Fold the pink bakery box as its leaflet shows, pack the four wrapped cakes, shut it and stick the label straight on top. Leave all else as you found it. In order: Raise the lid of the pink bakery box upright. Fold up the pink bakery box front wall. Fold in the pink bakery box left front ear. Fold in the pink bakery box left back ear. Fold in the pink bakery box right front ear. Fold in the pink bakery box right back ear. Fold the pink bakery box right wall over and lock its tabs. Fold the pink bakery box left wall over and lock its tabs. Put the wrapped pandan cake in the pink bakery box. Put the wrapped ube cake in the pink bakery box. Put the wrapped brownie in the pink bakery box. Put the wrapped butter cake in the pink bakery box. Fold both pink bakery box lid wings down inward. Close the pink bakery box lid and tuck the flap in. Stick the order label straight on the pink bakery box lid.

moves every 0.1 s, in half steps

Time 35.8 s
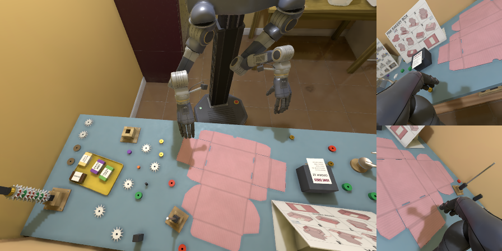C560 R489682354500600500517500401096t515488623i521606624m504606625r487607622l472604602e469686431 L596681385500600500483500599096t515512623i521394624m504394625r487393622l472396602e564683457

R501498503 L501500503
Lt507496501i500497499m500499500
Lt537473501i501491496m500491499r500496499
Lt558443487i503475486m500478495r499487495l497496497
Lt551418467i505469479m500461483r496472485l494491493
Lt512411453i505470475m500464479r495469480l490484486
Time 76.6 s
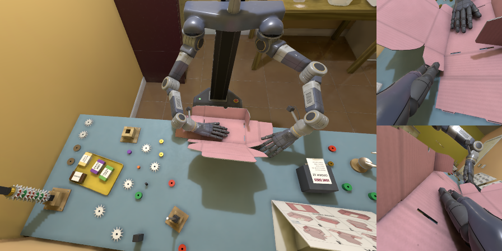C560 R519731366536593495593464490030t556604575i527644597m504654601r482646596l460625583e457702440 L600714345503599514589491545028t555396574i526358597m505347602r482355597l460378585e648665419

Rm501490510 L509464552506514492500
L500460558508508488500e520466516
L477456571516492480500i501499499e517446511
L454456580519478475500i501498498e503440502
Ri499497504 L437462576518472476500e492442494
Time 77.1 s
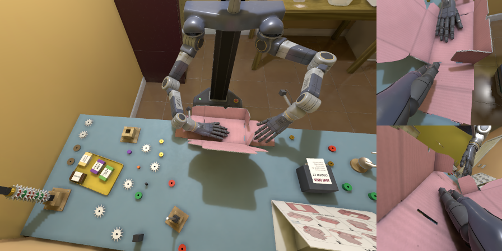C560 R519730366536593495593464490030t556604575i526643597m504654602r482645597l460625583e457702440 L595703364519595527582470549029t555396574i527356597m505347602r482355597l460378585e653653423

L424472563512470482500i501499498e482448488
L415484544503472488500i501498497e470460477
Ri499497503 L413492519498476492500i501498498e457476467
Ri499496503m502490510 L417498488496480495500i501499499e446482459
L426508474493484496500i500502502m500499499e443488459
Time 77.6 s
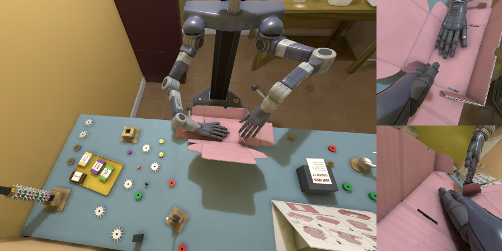C560 R519730366536593495593464490030t556604575i526643597m504654602r482645597l460625583e457702440 L572700369521592533565462566029t555396574i528355595m504348603r482355597l460378585e644643416

L438516473490486493500i499502502m500498498e446490466
Ri499496505 L457520481491488492500i499501501
Rm501489510 L476516489493492496500m500498498
Rr500499501 L494506498497498501500
Ri499497504 L510494507501504503500
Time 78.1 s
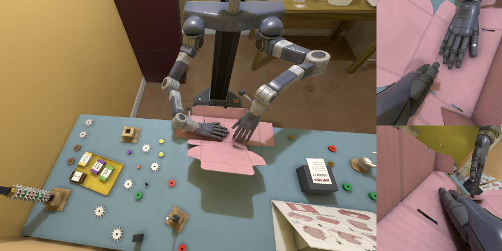C560 R519730366536593495593464490030t556604575i527643597m504653601r482645597l460625583e457702440 L565703366523593529559463572030t555396574i527356597m504346601r482355597l460378585e635642410

Rm501489511 L531482511506508506500m500499499
Rm501488511 L553470514511512509500
Ri500497503r500499501 L574466511509516511500m500501500e553504536
Ri500498502 L588470506506518509500m500501500
Ri500497502m501488512 L595482520498522511500m500501501
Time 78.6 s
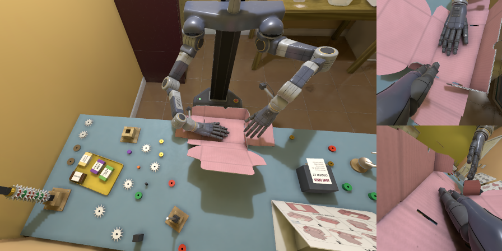C560 R519730366536593495593464490030t556604575i527643597m504653602r482645597l460625583e457702440 L583696369519593532571465560029t555396574i527356597m504346601r482355597l460378585e647643418

Ri500497503r500499502 L601498546487526516500
L582502550484522516500e576536584
Ri499496504m501488512 L538500526e535512545
Rr500500501
Rm502489511r501499501 L496502499501500498500
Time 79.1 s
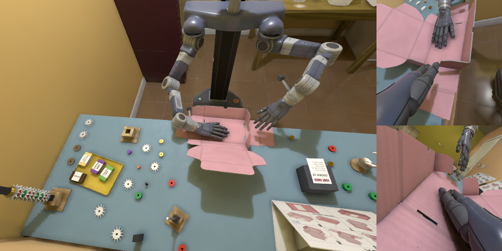C560 R519730366536593495593464490029t556604575i527643597m504653602r482645598l460625583e457702440 L596696376514597522581476553029t555396574i527356597m504346602r482355597l460378585e662649434

Ri500496504m502489511r501498502
Rm501489511r501496505
Ri499496505r500500499
Rm501490510
L501500498
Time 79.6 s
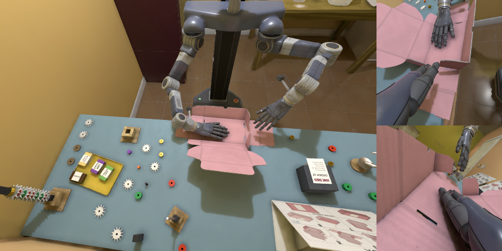C560 R519730366536593495592463490029t556604575i527643598m505653602r483644598l460625583e457702440 L596697376515596522581476553029t555396574i527356597m504346602r482355597l460378585e662649434

Ri499498503m501490510r500500499
hold
Rr500499501
Rr500500501
R498510503i499496504 L498496499498504503500
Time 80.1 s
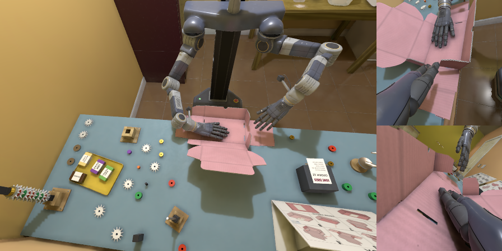C560 R519730366536593495593463490030t556604575i527644597m505653602r482645597l460625583e457702440 L596696376515597522581476553029t555396574i527356597m504346602r482355597l460378585e662649434

R501492503503504509500 L499480487492514516500
R493472503503508509500 L493470474487526530500
R458454508501508510500i500499501m500492508 L467486456489534538500
R417446516502504511500i501503497m499493506 L435510442495536540500
R391456523509502508500i501503496m499505495e454466515 L407522440501536534500e426550417
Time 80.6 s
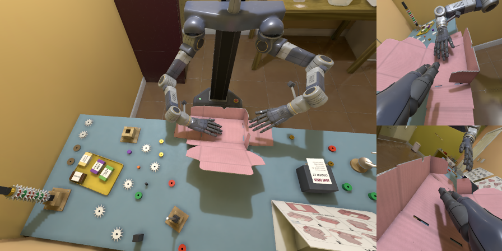C560 R507721368530595496594470484023t556604575i526642599m505642613r483645598l460625583e451699443 L585695364488598515595507529029t555396574i527356597m504346602r482355597l460378585e658662428

R383470528513502509500m499507493e454464515 L391528447505536528500e404532409
R381476534519502511500m500509492e458462513 L382542457508536520500e384528410
R381476541525504512500i500501499m500506494e462458510 L381558469508534513500e374528423
R378472546532508517500m500503496e463450509 L412560487506524509500e404526453
R379468551538512518500m500503496e464444507 L452554504502512504500
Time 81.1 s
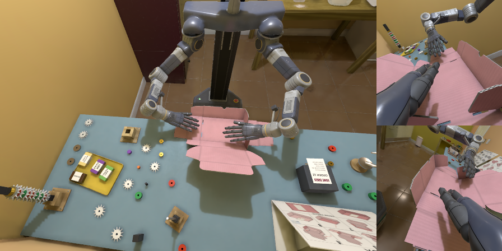C560 R472714379519597517596486474029t556604575i527644596m505651605r483645598l460625583e439689447 L557708356480594527598521502029t555396574i527356597m504346602r482355597l460378585e629670407

R403462562543516522500m500503496e466446511 L483544518
R433460575545518523500m500503497e460440524 L498534525
R470460591547522524500e451432544 L501526527
R500462604547526524500m500502498e449422562 L501522527499500497500
R519470609542524521500m500502498e455418571 L501524524502500494500
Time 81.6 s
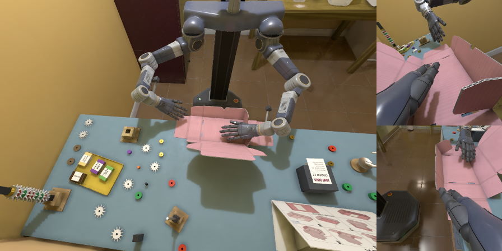C560 R460703405506584554587522456030t556604575i527644597m505654601r483645598l460625583e427671458 L555716362482595526598519500029t555396574i527356597m504346602r482355597l460378585e631675410

R531480605537524517500e465418573 L500520522501500491500
R554496592528520512500e480450554 L502514523500500493500
R571510569518514505500e491488535 L502514523501500496500
R562510530511510502500m500499501 L501514520501500496500
R542506499506506499500 L501514520501500496500
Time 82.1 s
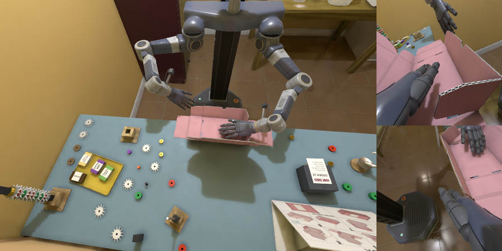C560 R474703422509572569578538450030t556604575i527644597m505654601r483645598l460625583e421660471 L556720367488596525599513500029t555396574i527356597m504346602r482355597l460378585e634677412

R520502492 L501514517501500496500
R508500496m500499501 L500514514498502496500
L501516510497502498500
L501518506497502498500
L502514501
